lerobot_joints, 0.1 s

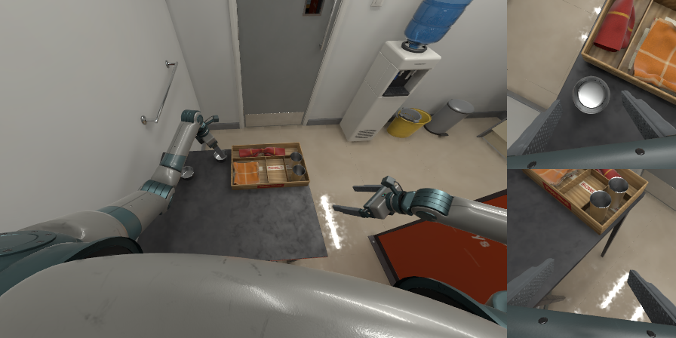R joints 52 81 -93 128 48 -30 17, 439 -337 981, 38 39 -84, 71 -71 0, 126. L joints 31 18 -13 77 32 -92 -35, 689 278 896, 18 -18 -97, -71 -71 0, 100. Torso joints 914. Base. Head 7 57. Camera 124 7 1625, 53 7 -84, 12 -99 0
{"right_j1.pos": 51.9, "right_j2.pos": 81.4, "right_j3.pos": -92.9, "right_j4.pos": 127.9, "right_j5.pos": 47.7, "right_j6.pos": -30.5, "right_j7.pos": 16.7, "right_grip.pos": 99, "left_j1.pos": 30.9, "left_j2.pos": 17.9, "left_j3.pos": -13.2, "left_j4.pos": 77.3, "left_j5.pos": 31.6, "left_j6.pos": -92.2, "left_j7.pos": -35.2, "left_grip.pos": 79, "t1.pos": 913.7, "forward.pos": 0.0, "left.pos": 0.0, "turn_left.pos": 0.0, "pan.pos": 6.9, "tilt.pos": 57.2}

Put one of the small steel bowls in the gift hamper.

{"right_j1.pos": 51.9, "right_j2.pos": 81.4, "right_j3.pos": -92.9, "right_j4.pos": 127.9, "right_j5.pos": 47.7, "right_j6.pos": -30.5, "right_j7.pos": 16.7, "right_grip.pos": 99, "left_j1.pos": 31.0, "left_j2.pos": 16.7, "left_j3.pos": -13.9, "left_j4.pos": 72.9, "left_j5.pos": 30.6, "left_j6.pos": -88.2, "left_j7.pos": -36.2, "left_grip.pos": 79, "t1.pos": 913.7, "forward.pos": 0.1, "left.pos": 0.1, "turn_left.pos": 0.0, "pan.pos": 6.9, "tilt.pos": 57.2}
